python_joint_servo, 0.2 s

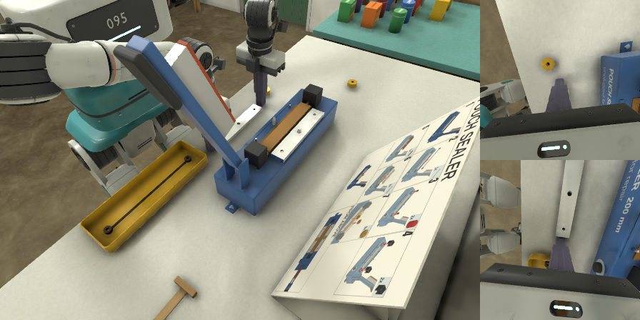R joints 109 3 -111 104 -75 67 -1, 348 38 815, 0 0 -100, 100 7 0, 0. L joints 116 65 -124 132 92 -76 -22, 331 264 815, 0 0 -100, 100 8 0, 0. Torso joints 269. Camera 804 -300 1385, -48 46 -75, 74 67 -6
right.servo_j([1.900, 0.060, -1.941, 1.810, -1.311, 1.167, -0.010])
right.gripper.move(0.000)
left.servo_j([2.025, 1.137, -2.156, 2.308, 1.600, -1.325, -0.380])
left.gripper.move(0.000)
torso.move(0.269)

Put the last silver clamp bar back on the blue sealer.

right.servo_j([1.895, 0.044, -1.939, 1.797, -1.312, 1.166, -0.005])
right.gripper.move(0.001)
left.servo_j([2.015, 1.118, -2.153, 2.310, 1.594, -1.314, -0.360])
left.gripper.move(0.002)
